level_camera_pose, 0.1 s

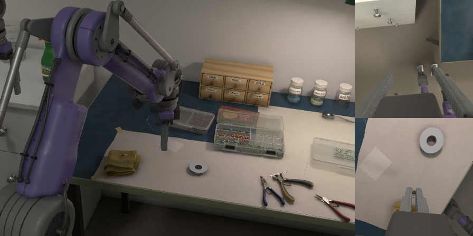R -3 763 1054, 1 100 1, 13 1 -99, 6. L -465 608 1086, 0 100 0, 98 0 -18, 80. Camera 838, 3 53 85, 100 -5 0
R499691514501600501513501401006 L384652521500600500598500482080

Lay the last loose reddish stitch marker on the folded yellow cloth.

R484690511500600501513501401004
